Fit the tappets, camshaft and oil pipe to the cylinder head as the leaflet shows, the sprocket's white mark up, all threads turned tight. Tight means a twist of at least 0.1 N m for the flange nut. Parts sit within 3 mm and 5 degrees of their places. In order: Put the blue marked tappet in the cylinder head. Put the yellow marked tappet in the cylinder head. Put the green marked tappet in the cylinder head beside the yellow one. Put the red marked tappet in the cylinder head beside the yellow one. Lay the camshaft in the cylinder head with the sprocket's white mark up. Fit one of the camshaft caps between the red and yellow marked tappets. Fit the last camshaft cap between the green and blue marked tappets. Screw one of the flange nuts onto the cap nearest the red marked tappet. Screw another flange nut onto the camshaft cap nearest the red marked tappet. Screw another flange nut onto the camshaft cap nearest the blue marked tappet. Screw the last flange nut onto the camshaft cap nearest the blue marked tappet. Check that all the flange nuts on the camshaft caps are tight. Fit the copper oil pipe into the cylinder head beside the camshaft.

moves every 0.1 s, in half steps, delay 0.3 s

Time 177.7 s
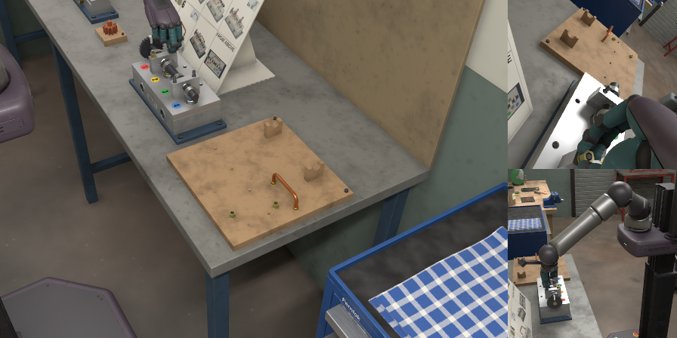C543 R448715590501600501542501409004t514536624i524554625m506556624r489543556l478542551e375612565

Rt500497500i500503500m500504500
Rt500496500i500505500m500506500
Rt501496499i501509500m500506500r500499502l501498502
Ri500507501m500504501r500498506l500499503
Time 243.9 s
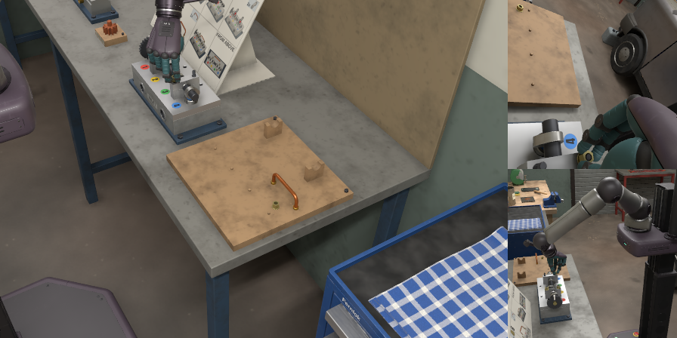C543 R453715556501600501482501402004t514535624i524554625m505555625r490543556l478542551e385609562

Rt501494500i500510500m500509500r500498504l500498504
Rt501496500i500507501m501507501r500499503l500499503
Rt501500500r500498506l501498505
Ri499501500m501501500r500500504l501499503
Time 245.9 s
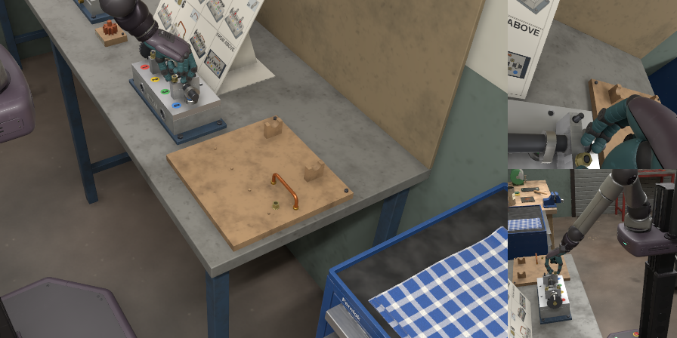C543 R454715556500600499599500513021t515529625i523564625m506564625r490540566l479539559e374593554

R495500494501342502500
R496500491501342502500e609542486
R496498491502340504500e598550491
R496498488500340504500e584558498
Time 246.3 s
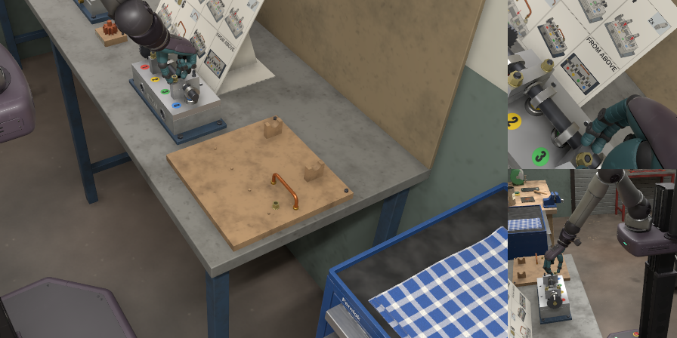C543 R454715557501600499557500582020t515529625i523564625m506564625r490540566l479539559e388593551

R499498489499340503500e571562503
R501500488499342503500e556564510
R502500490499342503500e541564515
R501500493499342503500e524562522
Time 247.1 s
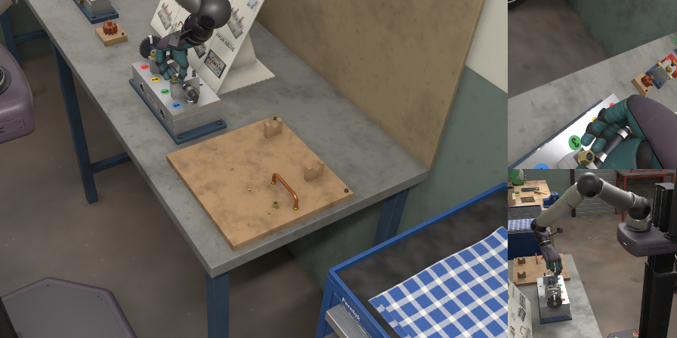C543 R453715557501600500418501557020t515529625i523564625m506564625r490540566l479539559e410608552

hold
hold
Rt500505500i500496500m500495500
hold
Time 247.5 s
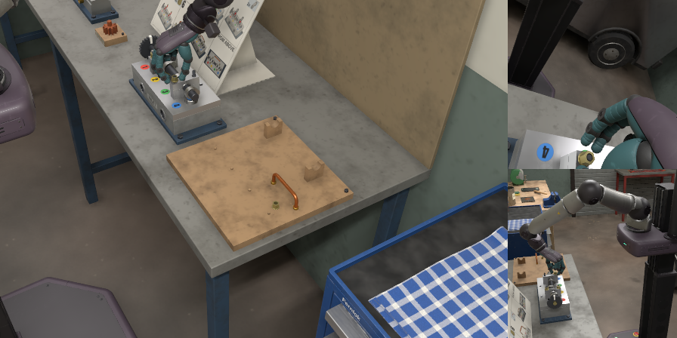C543 R453715556501600500402501482020t515529625i523564625m506564625r490540566l479539559e407614556

Rt500505500i500496500m500495500
Rt500505500i500495500m500495500
Rt500505500m500495500
Rt499500500i500495500m500501500
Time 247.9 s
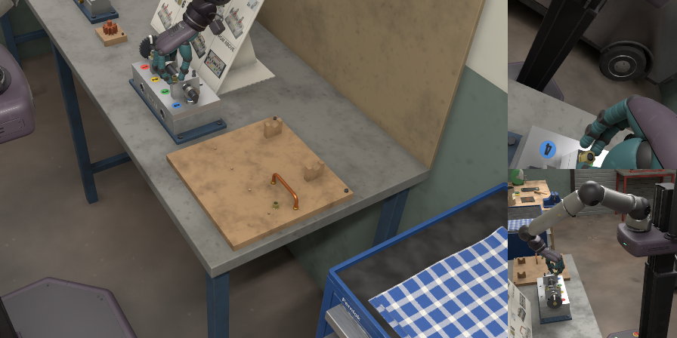C543 R453715556500600500405500470012t515533625i523561625m506560625r490540566l479539559e406615557

Ri500495500m500501499
Ri500495500
Rt500506498i500499499m500497499
Rt501512497i499498498m500494498r500500498l500500498
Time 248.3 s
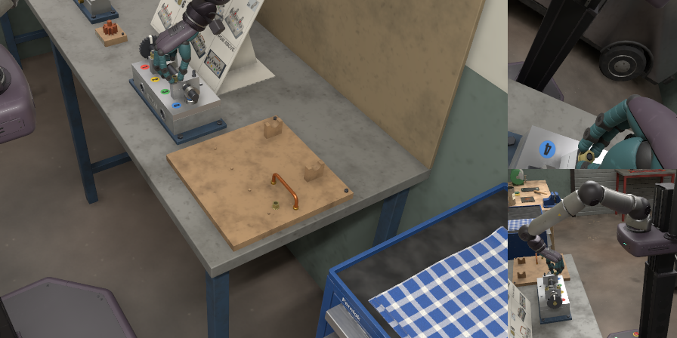C543 R453715556500600500405500470008t515534625i524557626m507558626r490540566l479539559e406615557

R499498498503508501500t501511497r500500497
R498498496502546499500t501511497i499496499r500500497l501500497
R498498496502590499500t501512496i499495498m499494497r500500497
R498498496500628500500t501513496r500500497l501501498
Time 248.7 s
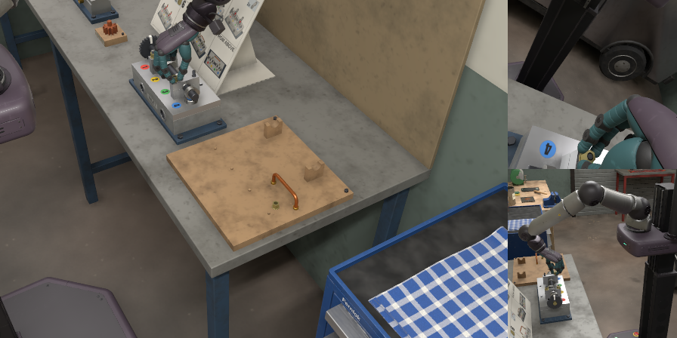C543 R453715556500600500404500470006t515535625i524554625m507559625r490540566l479539559e406615557

R498498496501646502500t502513496m499494498r500500497l500500498
R499498498501654502500t503514495i499495498r500500497l500500498
R499498498501656502500t503516494i498494498m500493497l500500498
R499498498503658501500t502517494i498493498m500492497r500501497l500501498
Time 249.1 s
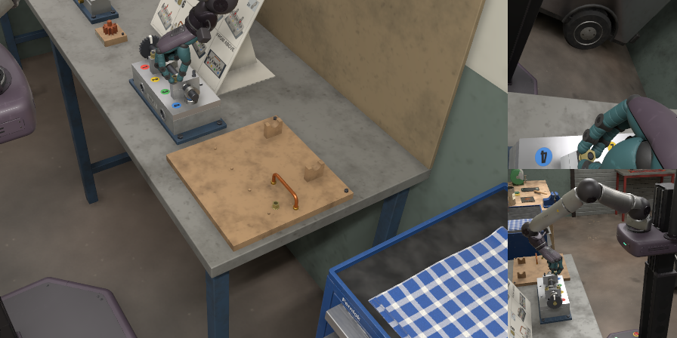C543 R453715556501600500401501515005t514536624i524554625m506558625r490540561l479540555e409613555

R499498498502658499500i498492497m500493497l500501498e460442487
R499498498502658499500
R499498498500658500500r500501499l500501499
R501498497500658500500e417448503
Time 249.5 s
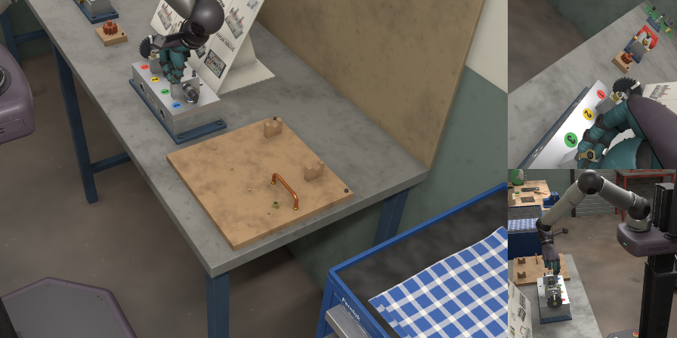C543 R453715556500600500435500576004t515537624i524555625m506557625r490540558l479540553e410605550

R501498497500658500500
R501498497500658500500r499501499e388466518
R500498496499658498500
R500498496499658498500
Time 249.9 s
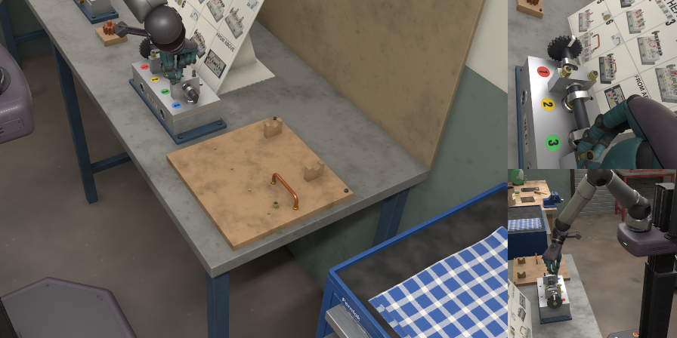C543 R453715557500600500523500597004t515536624i524554625m506556625r490542557l478541551e401597549

R502498495499658498500
R502498495500658500500
R502498495500658500500e427524528
R500498496500658500500
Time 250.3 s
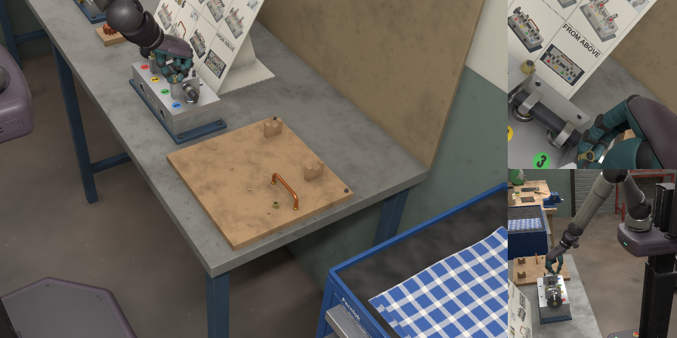C543 R453715557500600500587500549004t515536625i524554625m506556625r490542556l478541551e384592552

R500498496497658499500
R498498496497658499500
R497498495498658501500e539562539
R497498495498656501500
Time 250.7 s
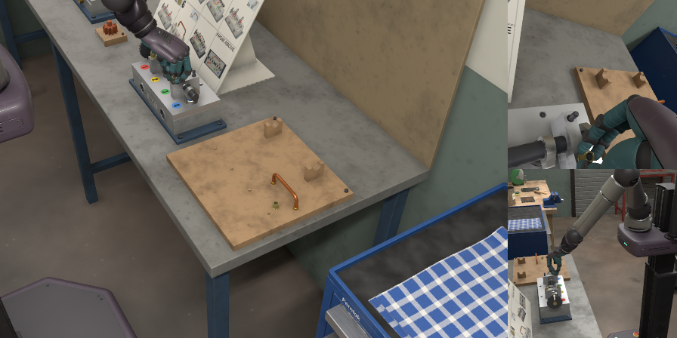C543 R453715557500600501595501469004t516535625i524553625m506555625r490542556l478541551e372594555

R499498494498656501500
R499498494499656503500
R498498496499650503500t501515495i499496498m500497498
R498498496499614503500t500505499i500499500m500499500
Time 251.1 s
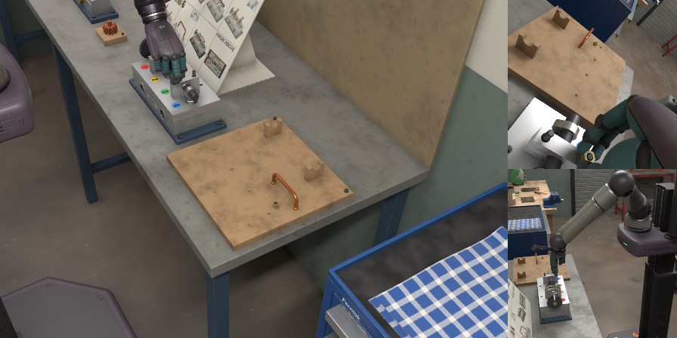C543 R453715557501600501541501409004t515535625i524553625m506556625r490542556l478541551e375603561

R498498496497572504500t500499500i500501500m500501500
R498498496499536503500t501497500i500503500m500503500
R498498496t501495500i500505500m500505500
Rt501494499i501510500m500507500r500500503l500499502
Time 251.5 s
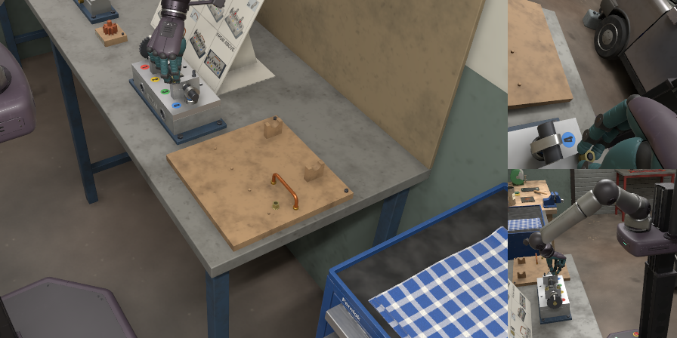C543 R453715557501600501469501405005t514535625i524553625m506556625r490542556l478541551e389611563

Rt500496499i500509500r500499504l501498506
Rt500499500i499505501r500500505
Rt500501500r500500504l500500502
R501498497500492500500r500500503l500500502
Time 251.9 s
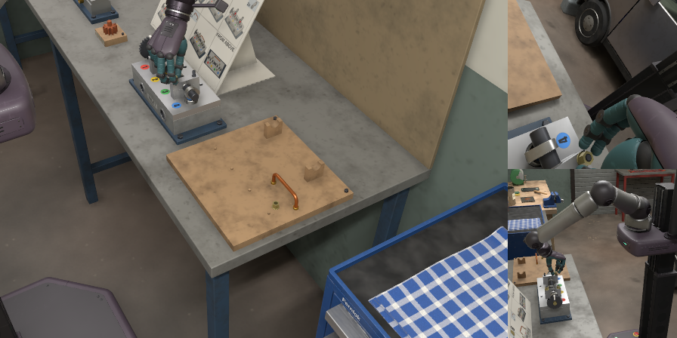C543 R453715556500600500459500409018t515529624i525561625m506562625r490542558l478541553e392613562

R501498497500454500500t500501500
R501498497500408500500r500500502
R498498496500370500500l501500502
R498498496499352498500
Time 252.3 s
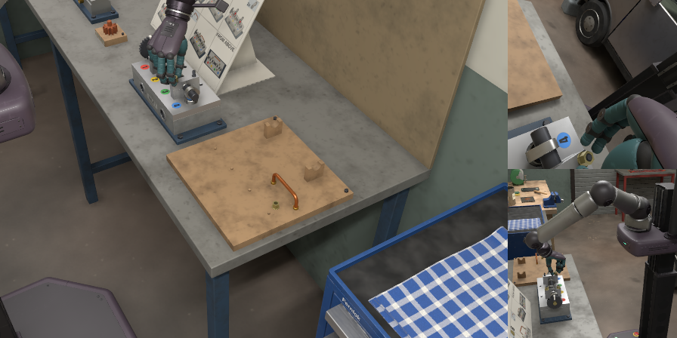C543 R453715556500600500461500408020t515529624i523564626m506564625r490542563l478540557e392613562

R498498496499344498500r500499501
R499498498499340498500
R497498499500340500500r500499501
R497498499500340500500
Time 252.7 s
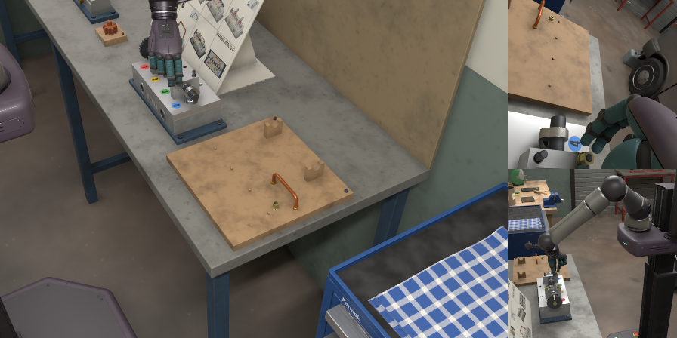C543 R454715556500600500523501403020t515529624i523564626m506564625r490542565l479539559e381607563

R496498500500340500500
R496498500499340498500
R493498499499340498500e547468470
R492498497502340499500e577480471
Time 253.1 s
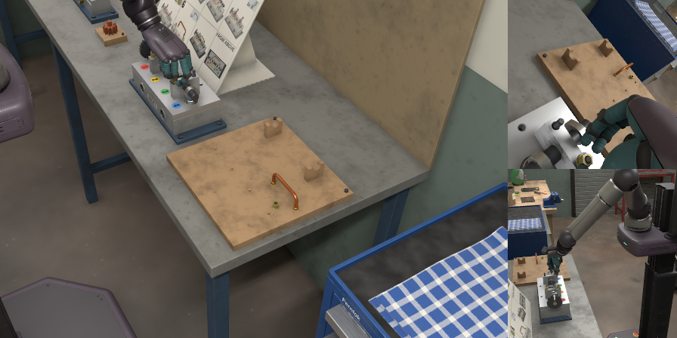C543 R454715556499600500587501451020t515529624i523564626m506564625r490540566l479539560e371598558

R492498497503340501500
R492500497503340501500e617502471
R492498497501340502500
R493498495501340502500e618528477
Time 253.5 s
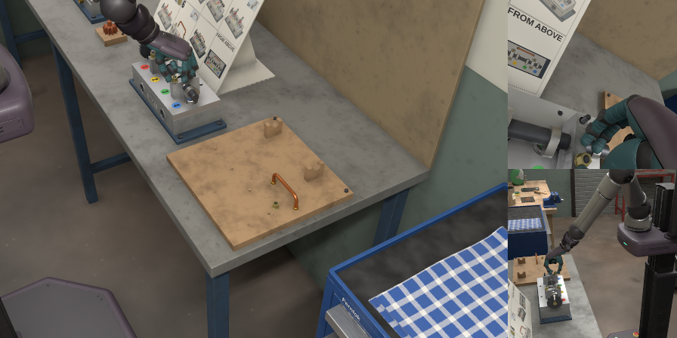C543 R454715557501600499595500533021t515529625i523564626m506564625r490540566l479539560e377592553

R495498494502340504500e607540487
R496498491502340504500
R496498488500342504500
R498498487499342503500
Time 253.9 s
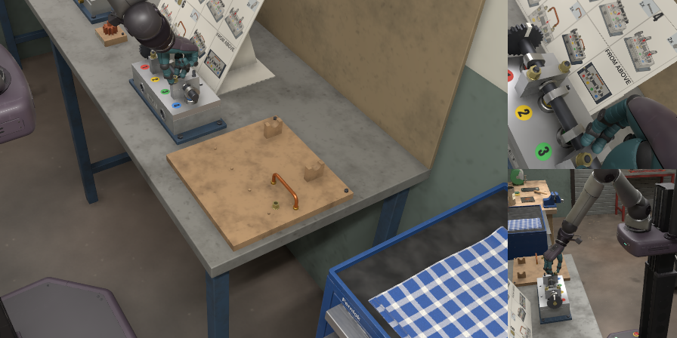C543 R454715557502600499539500592020t515529625i523564626m506564625r490540566l479539560e393593549

R499498489499342503500
R500500491499340503500
R501500493499340503500e522566527
R501498493499342503500
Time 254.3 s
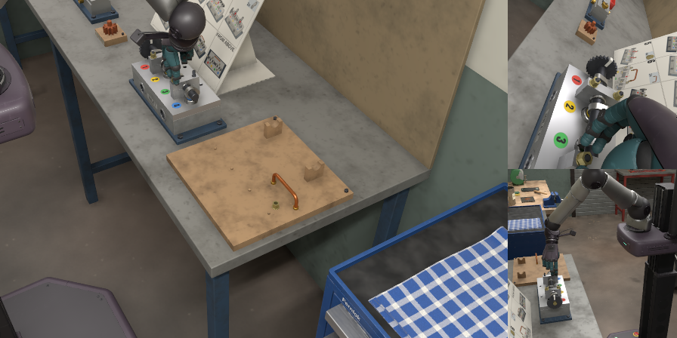C543 R453715557501600500468501595020t515529625i523564626m506564625r490540566l479539560e406600549

R502498495499342503500
R500498496498350501500
R501498497498390501500
R501498497500434500500
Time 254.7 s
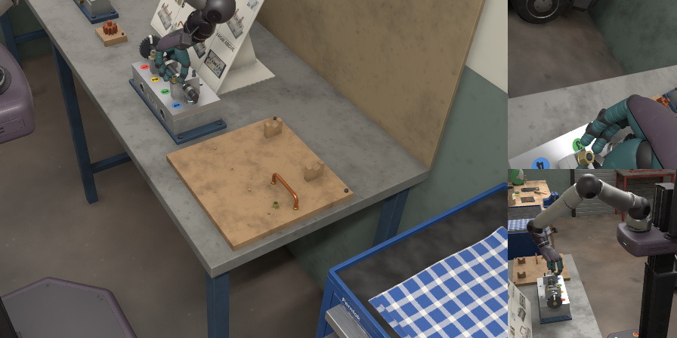C543 R453715557501600500408501539020t515529625i523564626m506564625r490540566l479539560e411609552

R501498497
Rt500506500i500494500m500496501
hold
Rt500505500i500493500m500495500
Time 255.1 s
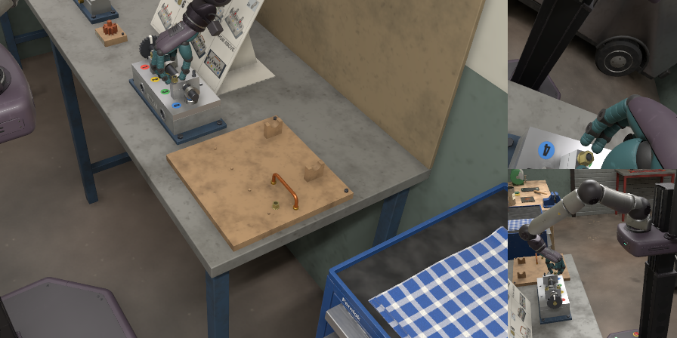C543 R453715556500600500403500475020t515529625i523564626m506564625r490540566l479539560e407614556

Rt500505500i500493500m500494500
Rt499500500i500493500m500494500
Rt500502499i500497499m500499499
Rt500509497i499497498m500497497r500500499l500500499
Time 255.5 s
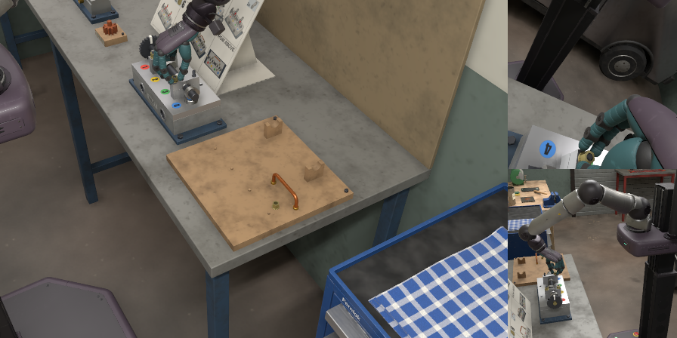C543 R453715556500600500405500470009t515534625i524557626m506559626r490540566l479539560e407614557

Rt501516494i499495497m500494496r500500497l500500497
R499498498500508500500t501514496i499496498m500494498
R498498496500546500500t501512496r500500497l501500497
R498498496500592500500m500494497r500500497
